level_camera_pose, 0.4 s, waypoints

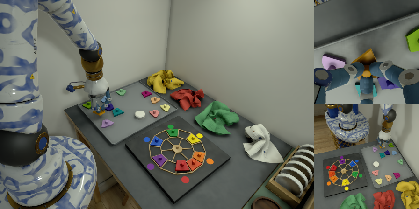R -201 559 661, 0 100 1, 13 -1 99, 7, tips 0 -12 146, 11 6 146, -9 5 146. Base. Camera 611, 4 62 78, 100 -6 0
R450640415500600501513499599007t500500500i500500500m500500500 B500500500

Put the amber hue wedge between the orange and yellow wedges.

R468635408500600501556499583000t500507496i490493494m509494495
